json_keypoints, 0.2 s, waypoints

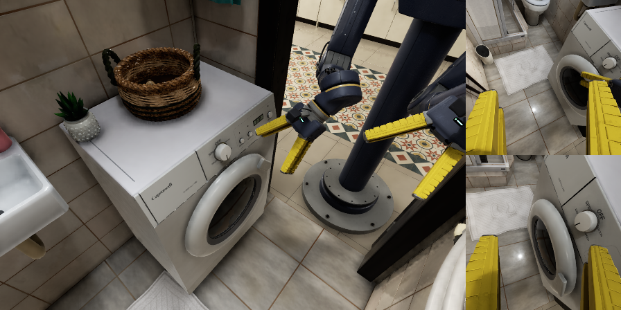R 719 -98 853, 60 -32 -74, -28 -94 18, 110. L 689 162 989, 65 -36 -67, -26 -93 25, 110. Camera 1126 190 1377, -46 -50 -74, -73 69 -2
{"right": {"points": [647.2, -59.0, 941.2, 737.1, -36.6, 841.0, 700.2, -159.0, 864.9]}, "left": {"points": [611.2, 205.0, 1069.2, 672.3, 100.9, 1005.5, 705.9, 222.2, 972.4]}}

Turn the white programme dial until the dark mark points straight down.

{"right": {"points": [641.8, -41.9, 965.7, 731.3, -19.9, 865.0, 693.7, -142.1, 888.9]}, "left": {"points": [611.2, 204.9, 1069.2, 672.4, 100.8, 1005.5, 705.9, 222.1, 972.4]}}
